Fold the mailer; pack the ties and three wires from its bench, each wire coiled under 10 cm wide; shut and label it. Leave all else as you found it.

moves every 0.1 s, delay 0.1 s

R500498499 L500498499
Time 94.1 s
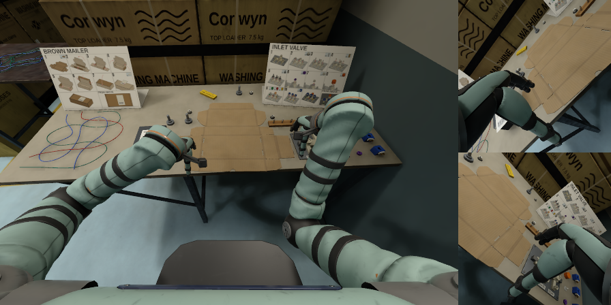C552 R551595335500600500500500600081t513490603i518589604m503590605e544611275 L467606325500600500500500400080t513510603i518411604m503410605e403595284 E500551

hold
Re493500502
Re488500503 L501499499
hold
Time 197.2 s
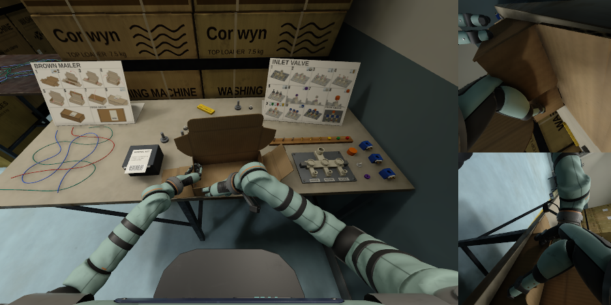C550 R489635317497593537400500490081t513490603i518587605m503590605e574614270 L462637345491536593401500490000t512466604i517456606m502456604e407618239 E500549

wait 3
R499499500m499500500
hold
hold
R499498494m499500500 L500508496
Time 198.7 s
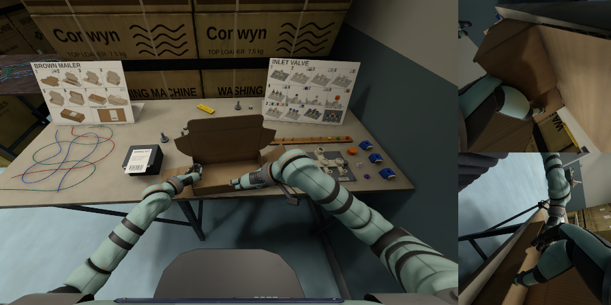C550 R515621317497593538400500491055t513505605i518571605m503573605e593607269 L462637345491536593401500490000t512466604i517456606m502456604e407618240 E500549

R545478517t500508500i500491499m500494499e532476497
R545479518t500501500i500499500m500499500e529476496
R542481517t500511500i500496500m500497500
R525488510t499500500i500505501m500502501
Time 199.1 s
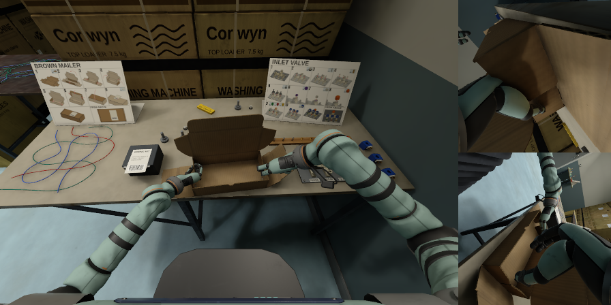C550 R535611324496593538400500490047t513508605i518567605m503569605e607596267 L462637345491536593401500490000t512466604i517456606m502456604e407618240 E500549

R507495504i500504500
Rm500502500
Rt500498500
R499499499
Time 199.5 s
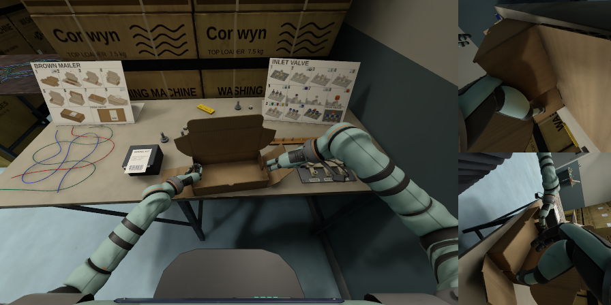C550 R539610326497593537400500491049t512509605i518570605m503571605e611592267 L462637345491536593401500490000t512466604i517456606m502456604e407618240 E500549

hold
R504499506499500502500t500504500i500495500m500495500
R512498517498500505500t501507499m500497500
R516497522496501509500t500501500i500498500m500498500
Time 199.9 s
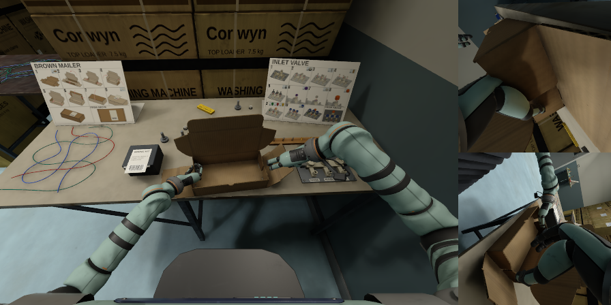C550 R541610328494593536400498490046t513510605i518569605m503569605e611592267 L462637345491536593401500490000t512466604i517456606m502456604e407618240 E500549

R516497521494501513500t500502500i500498500m500499500
R515498519493501515500t500512498i500491499m500495499
R514498518494501515500t500501500i500499500m500498500
R514499517494501514500
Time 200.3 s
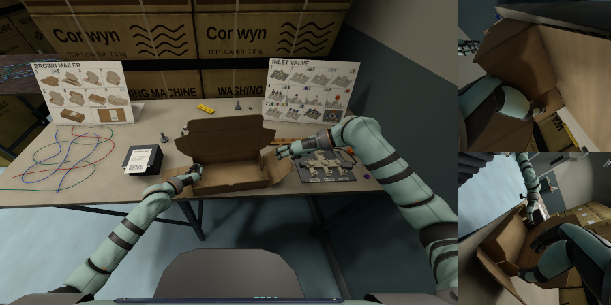C550 R547609337476593528403477493034t513517604i518562605m503565605e611592267 L462637345491536593401500490000t512466604i517456606m502456604e407618240 E500549

R514501517493501514500
R514503516493501515500
R515505514494501515500
R515509511494501514500
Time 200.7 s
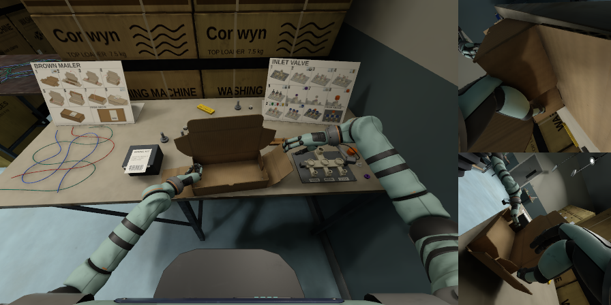C550 R554610344455587519411454497040t513513605i518566605m503565605e608593270 L462637345491536593401500490000t512466604i517456606m502456604e407618240 E500549

R515513509493501514500
R512516506493501514500
R510518504493502514500e484510507
R507524503494501511500e479512508
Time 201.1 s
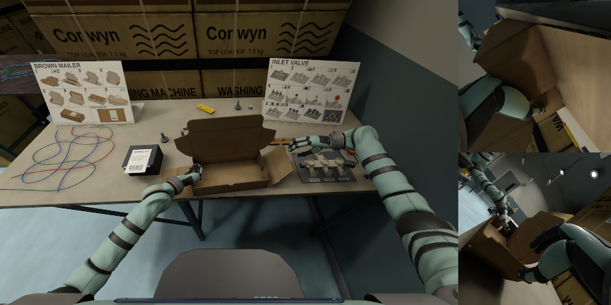C550 R560616348436576511424436504040t513513605i518566605m503565605e604596273 L462637345491536593401500490000t512466604i517456606m502456604e407618240 E500549

R503534501497500506500e476512510
R499531500499500502500e480509508
R498515500e490504504
hold
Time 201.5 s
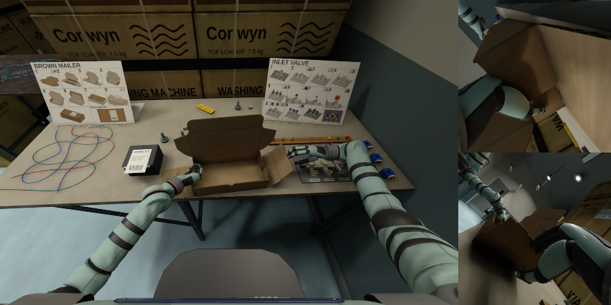C550 R561629348429570508430429508040t513513605i518566605m503566605e594600277 L462637345491536593401500490000t512466604i517456606m502456604e407618240 E500549

hold
hold
R485499499500498499500
R471499498500495500500
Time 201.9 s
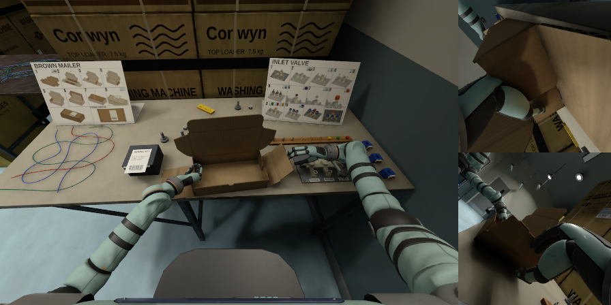C550 R560629348430571508430429507040t513513605i518566605m503565605e594601277 L462637345491536593401500490000t512466604i517456606m502456604e407618240 E500549

R466498497500494500500
R465498497500494500500t500499500i500501500m500501500
R461496498500491500500
R459495498500488500500t500497500i500503500m500504500
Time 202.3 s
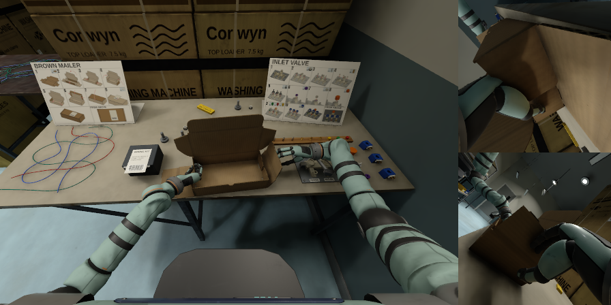C550 R546629347429571501429429501040t513513605i518566605m503566605e589603278 L462637345491536593401500490000t512466604i517456606m502456604e407618240 E500549

R462498499500490499500m500503500
R468502499500493499500m500502500
R479504499500496495500
R489504499501499490500
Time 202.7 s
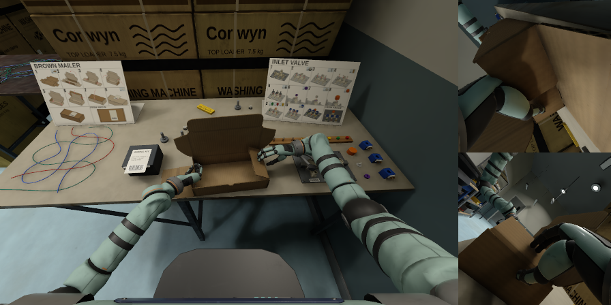C550 R531629346431572492429430491045t513511605i518568605m503567605e581602284 L462637345490535593401500490000t512466604i517456606m502456604e407618239 E500549

R493504499502500487500
R495504499502500487500t500502500i500498500m500498501
R496504499501500488500t500506499i500497500m500499500
R497504500501500489500t501511499i500493500m500497500
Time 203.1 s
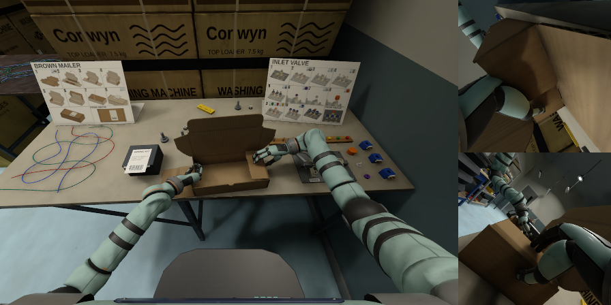C550 R529631346445583493418444489044t513511605i518568605m503568605e581602284 L462637345491535593401500490000t512466604i517456606m502456604e407618240 E500549

R497504500502500489500t500507500i500496500m500498500
R497504499502500490500t500506500i500496500m500496500
R498505499501500490500
R498506500501500489500
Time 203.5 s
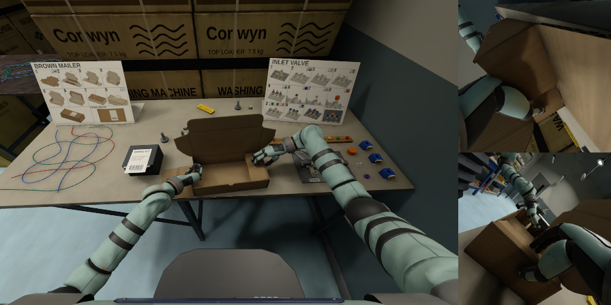C550 R529633346459591495410458488038t513516604i518565605m503567605e582601284 L462637345491535593401500490000t512466604i517456606m502456604e407618240 E500549

R499505500501500491500
R500505500501500494500t500506499i500495499m500496499
R500504500500500496500
R500504499500500497500i500495500m500497500
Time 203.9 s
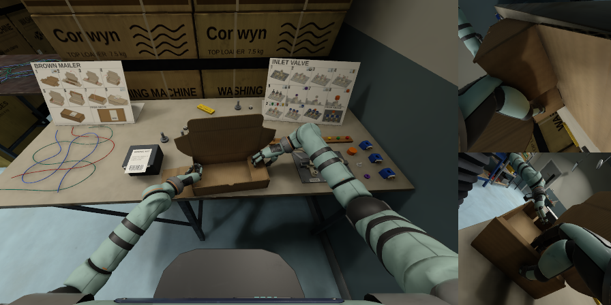C550 R530636347470595496406469488032t513519604i518563605m503563605e583601285 L463637345491535593401500490000t512466604i517456606m502456604e407618240 E500549

R501504499500500498500
R501504500500500498500t501504500
R501504500501500496500i500496500m500498500
R501504500501500496500t501504500i500495499m500497500
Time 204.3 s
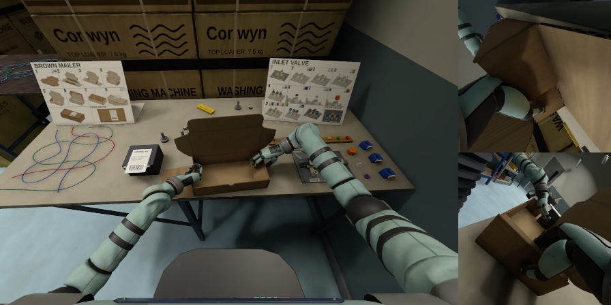C550 R530637347473596497405473487027t513521604i518561605m503562605e583601285 L463637345490536593401500490000t512466604i517456606m502456604e408618240 E500549

R502505500500500496500t500505499i500494499m500496500
R502505500500500495500t500507499i500493499m500496500
R501505500501500495500t500507498i499493498m500496499
R501505500501500496500t500507498i499493498m500496499
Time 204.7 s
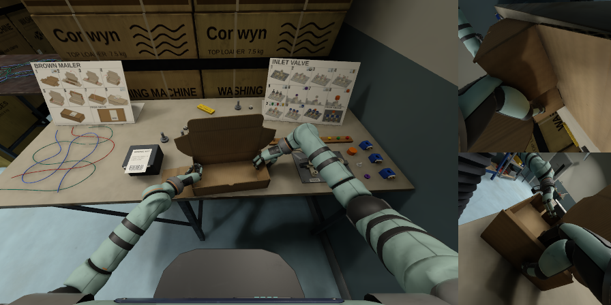C550 R531639347480598498403480487019t513526603i518557605m503558605e583600285 L463637345490536593401500490000t512466604i517456606m502456604e408618240 E500549

R502505500500500496500t500507498i499493498m500496499
R504505500500500497500t500507499i500494499
R503504500501500497500t500507499i500493499m500497500
R501504500501500495500t500506498i500491498m500496499
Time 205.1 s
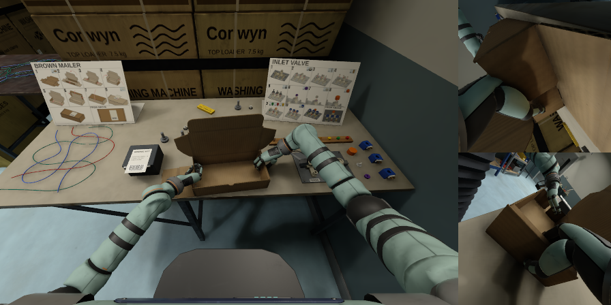C550 R533641347485599498402485487011t513531602i517555604m503555604e583600285 L463637345491535593401500490000t512466604i517456606m502456604e408618240 E500549

R501505500500500495500t501507498i500488497m500494499
R501505500500500495500t501508497i500487496m500493498
R500505500501500494500t501509497
R499504500501500494500t501510497i499489497
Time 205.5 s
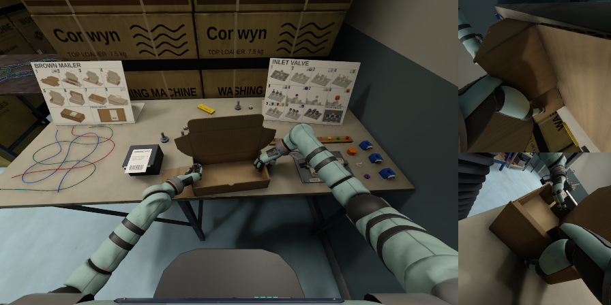C550 R533643347492600499401492487005t513534602i518551604m503551604e583600286 L463637345490536593401500490000t512466604i517456606m502456604e408618240 E500549

R500505499501500494500t501510496i499489496m501496499
R500506500500500495500t501512496i499488496m501495499
R500505500500500497500t501513495i500487495
Rt501514494i500486495m500494498
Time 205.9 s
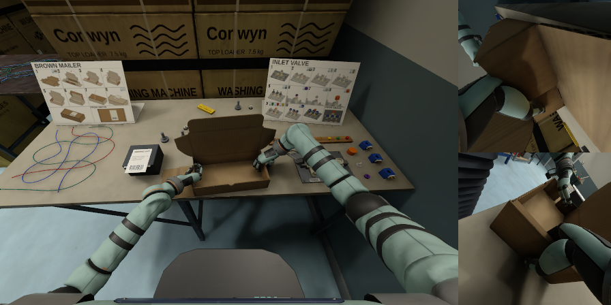C550 R533644347500600500401500487004t513533602i517550604m504551604e583599287 L463637345490535593401500490000t512466604i517456606m502456604e408618240 E500549

Rt502516493
Rt502517492i499485494m500493497
L500507498
Rt502519491i498484493 L500504498
L500501498t503478490i499516493m501505498
L500500499t501492497i500506498m501502499
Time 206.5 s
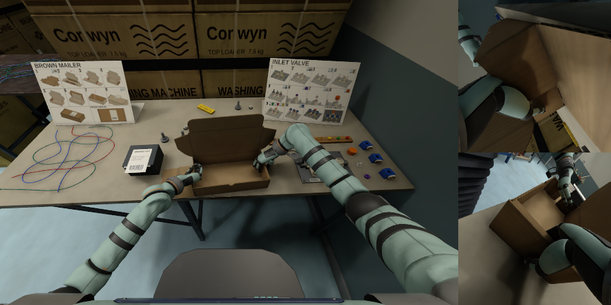C550 R533644347500600501401500487004t514533602i520549604m504550604e583599286 L463637345490535593401500490000t513466604i517456606m502456604e408618240 E500549

Lt499501500i500499500m500499500
Lt499501500
Lt499501500i500498500m499498500
Lt500501500i500498500m499498500
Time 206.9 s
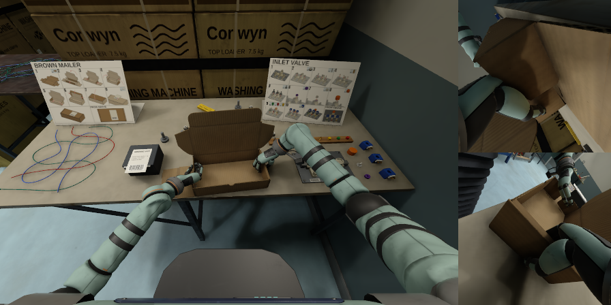C550 R533644347500600501401500487004t514533602i521549604m504550604e583599286 L463637345490533594401500490001t512468605i517454606m502454604e408618239 E500549

Lt500505499i500491500m500494500
Lt501510499i500490499m501491500
Lt501511499i500492499
Lt501509500m501496501
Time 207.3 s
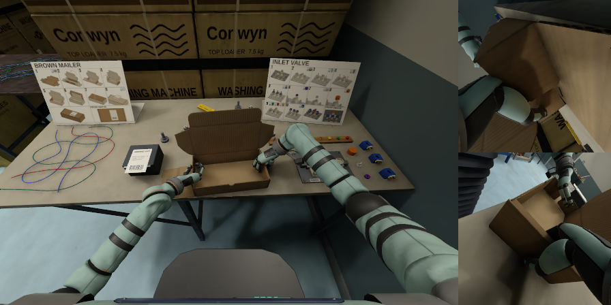C550 R533644347500600501401500487004t514533602i521549604m504550604e583599286 L463637345490533594401500490015t512474604i517447605m502447604e408618239 E500549

L501499497t500504500i500499500m501498501
Rm500492497 L501486491499500500500t500499501
L502472486495500499500
L508469484490499498500t500497500e511504494
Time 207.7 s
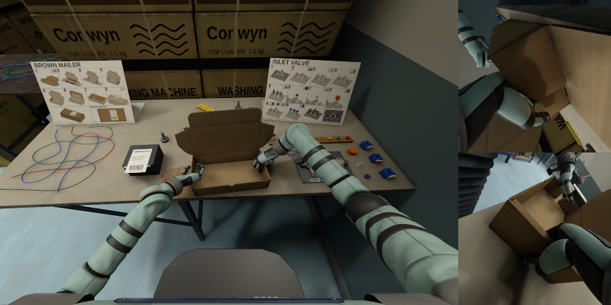C550 R533644347500600501401500487004t514533602i521549604m504550604e583599286 L463633342491536593400500490022t513479604i518444605m503444605e408618238 E500549

L515474484486499498500t500498500e519507501
L520480484484499498500
L524483485483499498500
L527485487483499498500
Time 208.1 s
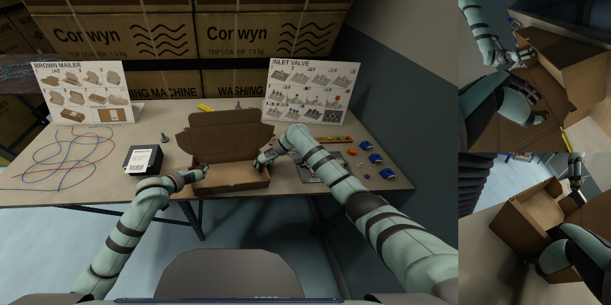C550 R533644347500600501401500487003t514533602i521549604m503550604e583599286 L470623335491555583401501489020t513477604i518444605m504444605e414621238 E500549

L529488489483500498500
L531491493482500498500e519499533
L532493497482500498500e510493542
Rt502519492i496484493m501492496 L532495500483499498500e509490543
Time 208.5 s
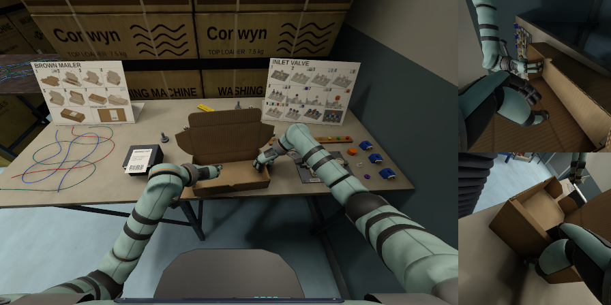C550 R533644347500600501401500487003t514533602i521549604m503550604e583599286 L482620330493575566401501488020t513477604i518444605m504444605e424622249 E500549

L532497501483499498500e511488541
L532497502482500498500e509484542
L530497502484500498500e505482540
L518498501490500498500e502488525
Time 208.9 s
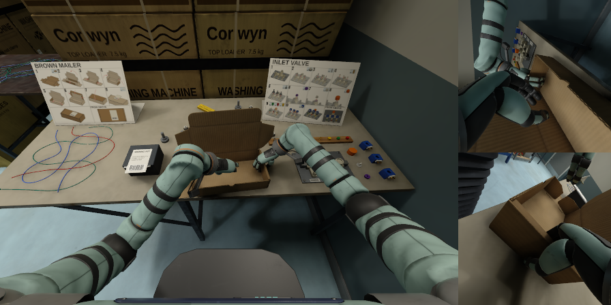C550 R533644347500600501401500487004t514533603i518549604m505550604e583599286 L496619330494589545401500487020t513477604i518444605m504444605e428617267 E500549

L506499500496500499500
hold
hold
hold
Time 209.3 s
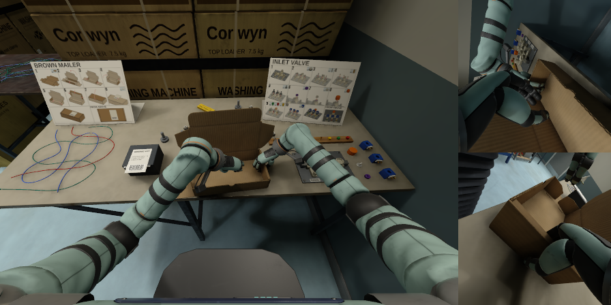C550 R533644347500600501401500487004t514533603i518549604m505549603e583599286 L499619330495592539401500486020t513477604i518444605m504444605e429613274 E500549

Lt512495500i501491501m500496501
Lt532481493i502470499m500476504
L500499500t541465481i504449488m500449497
Lt531453468i504449479m500438484
Lt505450462
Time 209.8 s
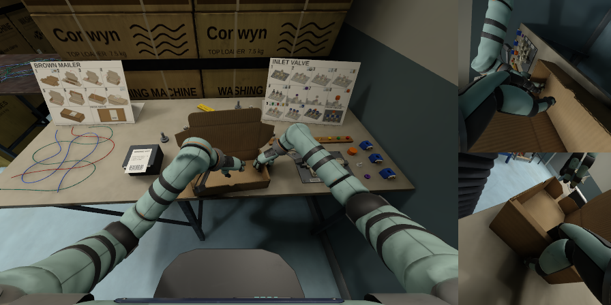C550 R533644347500600501401500487004t514533603i518549604m505549603e583599286 L499619330495592539401500486031t542462600i519417605m503421610e429613274 E500549

Li501485488m500478485
Lt491484488i500494494m500493493
Lt495498501i499513509m500503501
Lt499510510i497557512m500542516
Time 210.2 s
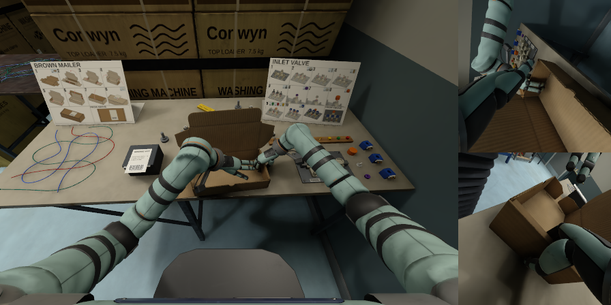C550 R533644347500600501401500487004t514533603i518549604m505549603e583599286 L499619330495592539401500486022t551414563i522383585m503376591e429613274 E500549

Lt494519517i496580486m501581499
Lt484526518i496564459m501581465
Lt481521514m501550451
Lt486516508i499505478
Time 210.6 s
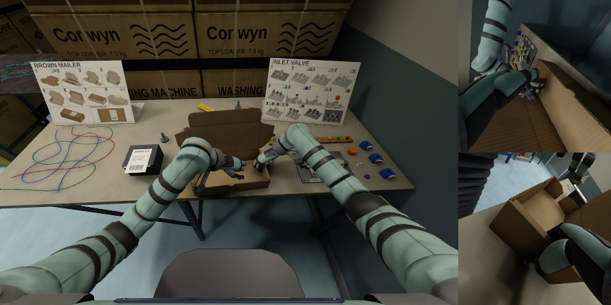C550 R533644347500600501401500487004t514533603i518549604m505549603e583599286 L499619330495592539401500486000t544430579i518461578m504452593e429613274 E500549

Lt493506502
Lt498503500i500499496m500500494
L504500501t499501500m500500496
Rt501518492m499491495 L518502505t499501500e504491514
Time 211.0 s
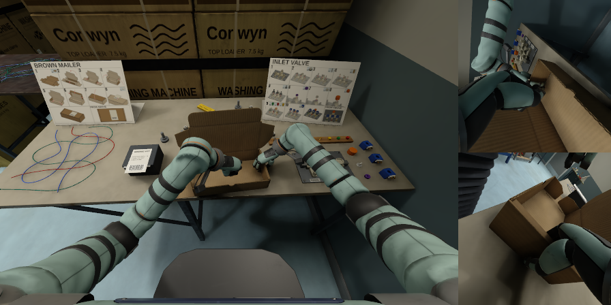C550 R533644347500600501401500487004t514533603i518549604m505549603e583599286 L499619330495592539401500486000t530444586i517465556m505467557e429613274 E500549

L533503510i500500499e508484526
L541504512e511478532
L543505512e513474534
L542505511e515471533
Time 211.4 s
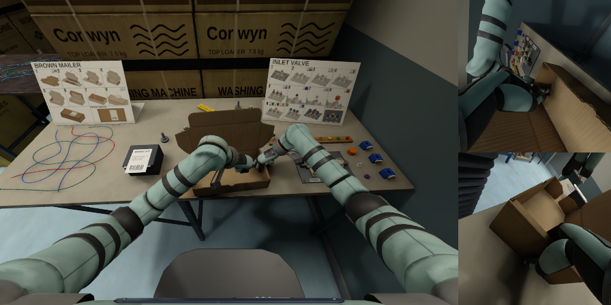C550 R533644347500600501401500487003t513533603i518549604m503549603e583599286 L511621334494592539401500486000t529445586i517464553m505467554e432607283 E500549

L540508509e517471530
L533516507e517480519
L524523504e517494505
L513522502
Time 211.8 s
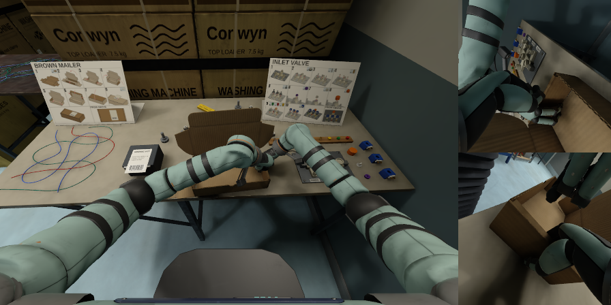C550 R533644347500600500401500487003t513533603i518549604m503549603e583599286 L528626338494592539401499486000t529445586i517464553m505467554e440596295 E500549

L504517500
L500512500
L498514500t501502502
L498516500
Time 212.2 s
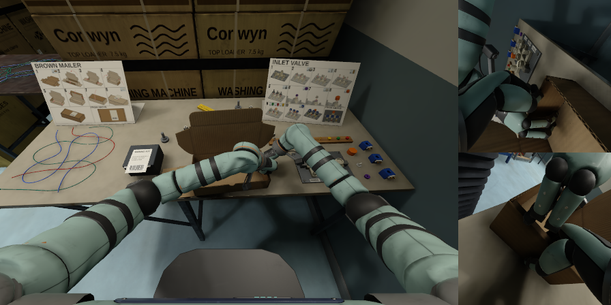C550 R533644347500600501401500487004t513533603i518549604m503549603e583599287 L531632339495592539401501486000t527443582i517464553m505467554e443597295 E500549

L498518501
R501500501 L502499501500500501500t503504504
Lt503504505
Lt503504505
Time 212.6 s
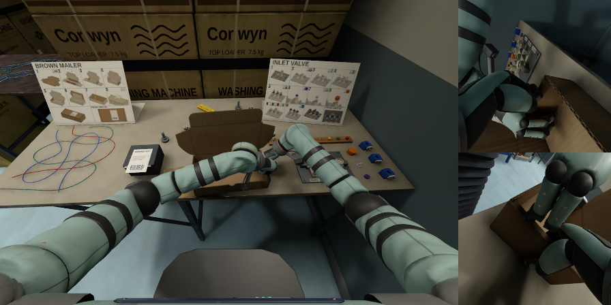C550 R533644347501600500401501487004t513533603i518549604m503549603e583599287 L531632339497593537401502487000t528444583i517464553m505467554e443597295 E500549

hold
hold
L499499499t501503504
Rt501514494i499488495m501493496 L500496499
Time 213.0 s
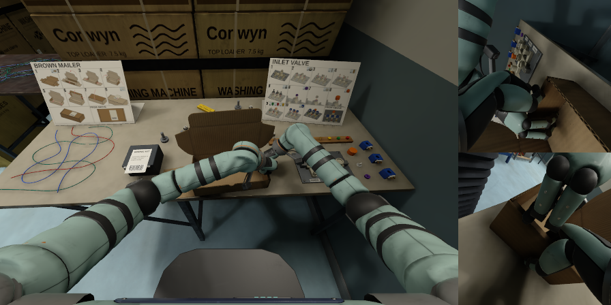C551 R533644347501600500401501487004t513533603i518549604m503549603e583599286 L531632339496592538401502487000t529445585i517464553m505467554e443597294 E500549

R500498500t500505499i500496499m501498499 L500494500
R500496500t500499500i500501500m500501500 L499493499
R499495500t500499500i500501500 Lt499500499
R499495500t500499500i500502500m499502500 L499497499t499498498
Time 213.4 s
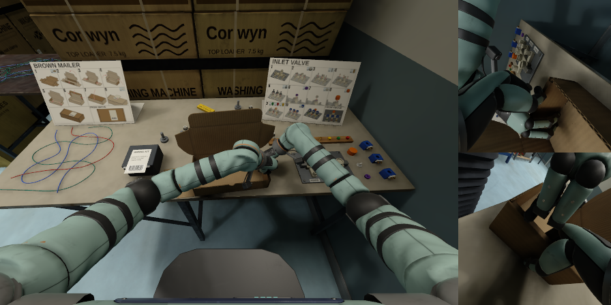C551 R533643347500600500401500487006t513531603i518550605m503550603e583599286 L531630338496592538401501486000t530447588i517465553m505467554e442596294 E500549

R499496499t500498500i500502500m500502500 Lt499498497
Rt500494500i500505500m500505500
Rt500491500i500506500m500506501
Rt500493501i500504501
